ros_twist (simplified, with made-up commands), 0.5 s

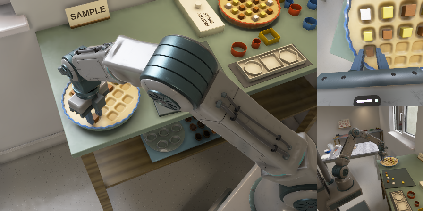R 602 150 43, 0 1 -100, 16 -99 -1, 26. Camera 107 407 829, 40 -43 -81, -73 -68 1

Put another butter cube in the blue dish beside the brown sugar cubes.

twist: {linear: {x: -0.019, y: -0.035, z: 0.061}, angular: {x: 0.00, y: 0.00, z: 0.08}}
gripper: {position: 0.026}
